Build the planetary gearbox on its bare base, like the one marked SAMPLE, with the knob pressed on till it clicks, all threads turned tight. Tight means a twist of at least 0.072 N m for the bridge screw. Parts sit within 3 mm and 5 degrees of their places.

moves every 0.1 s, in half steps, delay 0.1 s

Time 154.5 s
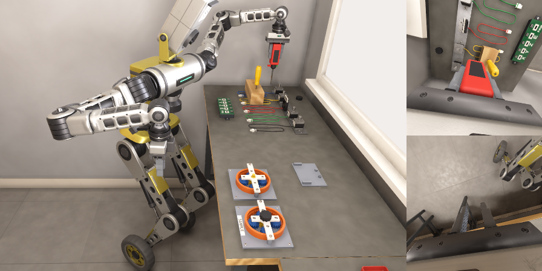C531 R472671472500600500504500600030e401630472 L595635679500600500400500494042e525596690

L455498582
L436504568
L429512549
L432520532
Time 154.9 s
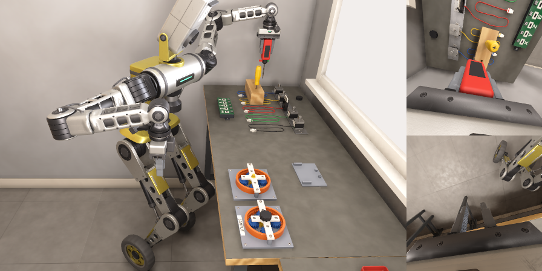C531 R471671472500600500504500600030e401630472 L582636694501600500400501494042e512597693

L452526516
L476524505
L494514500
hold
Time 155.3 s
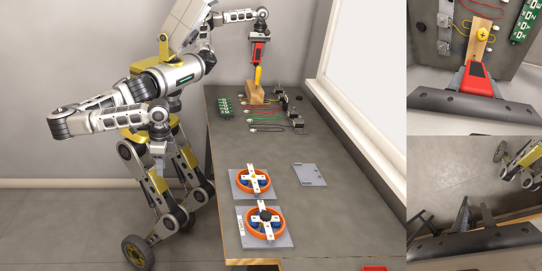C531 R472671472500600500504500600030e401630472 L576641696500600500400500494042e505599694

hold
L501500502
L499506504
L499510502
L500510500
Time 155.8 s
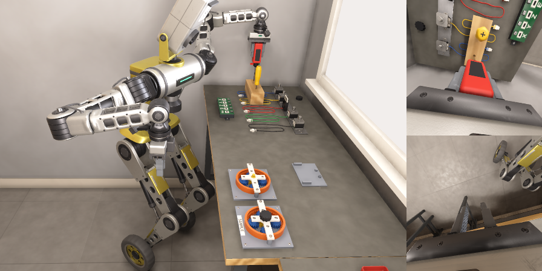C531 R472671472500600500504500600030e401630472 L576643697500600500400500494042e504599695

L500514500
L499520498
L499528498
L500534500
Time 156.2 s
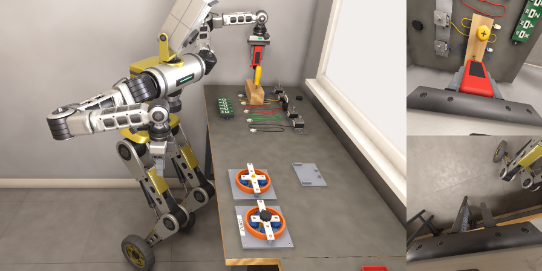C531 R471671472500600500504500600030e401630472 L576647697500600500400500494042e504601695

L500538500
L499540498
L499534498
L500526500
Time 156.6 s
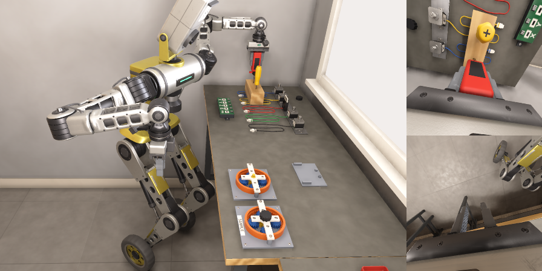C531 R471671472500600500504500600030e401630472 L576656697500600501400500494042e503603696

L500516500
L499510498
hold
hold
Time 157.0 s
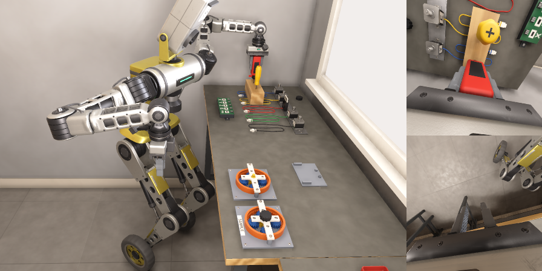C531 R471671472500600500504500600030e401630472 L576660697500600501400500494042e503603696

hold
L500500500498500501518
hold
hold
hold
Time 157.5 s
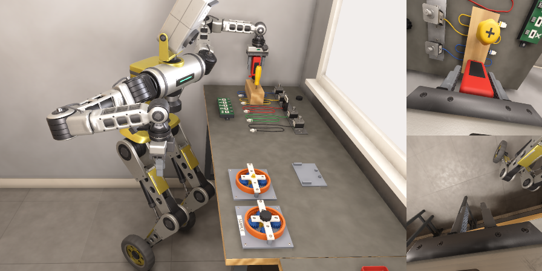C531 R471671472500600500504500600030e401630472 L576660697500600500400500494060e504604696

L500488500
L500466500
L500440500
L500416500
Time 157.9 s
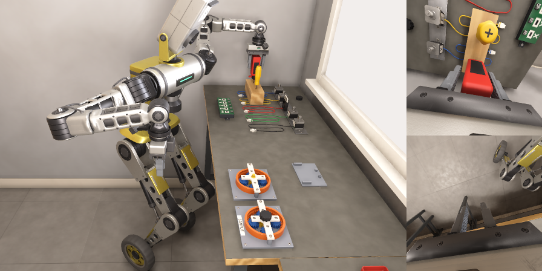C531 R471671472500600500504500600030e401630472 L576655697500600500400500494060e504602695

L500410500504496499500
L504424501508490500500
L512446499509476504500
L522468498509456504500
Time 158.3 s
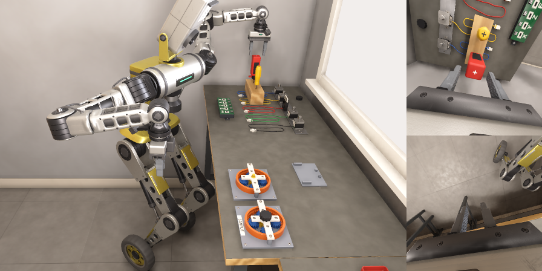C531 R471671472500600500504500600030e401630472 L576637697500600504401500488060e507595692

L528486496511440503486
L530494496511432503500
L532500495510430505500
L531504493508430506500
